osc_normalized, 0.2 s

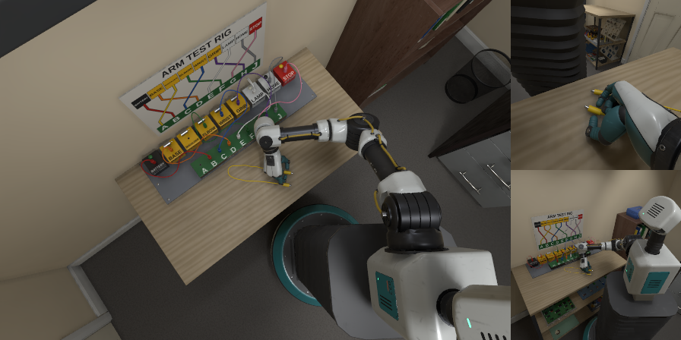R 244 -370 -4, -52 13 -85, 24 97 0, 11, tips 19 28 106, 18 65 107, 7 44 74, -10 40 66, -21 39 60. Base. Camera 387 -172 1096, -2 -19 -98, -100 4 1

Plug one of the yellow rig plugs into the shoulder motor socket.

[-0.003, 0.001, 0.001, 0.000, 0.000, 0.000, 0.86, 0.001, 0.032, 0.003, 0.003, -0.027, 0.002, 0.000, 0.000, 0.000, 0.000, 0.000, 0.000, 0.000, 0.000, 0.000, 0.000, 0.000, 0.000]
